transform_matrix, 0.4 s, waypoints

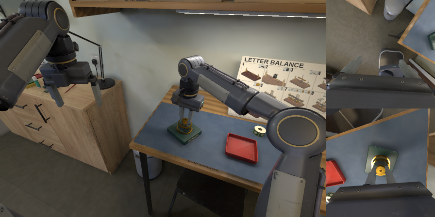R 529 -107 91, 0 0 -100, 56 83 0, 25. L 453 248 236, 0 0 -100, 0 -100 0, 110. Base. Camera 60 -2 499, 80 -2 -60, -3 -100 0
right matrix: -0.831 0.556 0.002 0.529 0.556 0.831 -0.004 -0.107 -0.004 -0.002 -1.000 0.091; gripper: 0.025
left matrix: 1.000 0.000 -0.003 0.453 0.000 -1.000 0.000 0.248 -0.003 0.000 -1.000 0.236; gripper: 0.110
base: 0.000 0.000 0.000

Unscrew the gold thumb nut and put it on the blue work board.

right matrix: -0.996 -0.085 0.003 0.529 -0.085 0.996 0.001 -0.107 -0.003 0.001 -1.000 0.093; gripper: 0.019
left matrix: 1.000 0.000 -0.001 0.453 0.000 -1.000 0.000 0.248 -0.001 0.000 -1.000 0.236
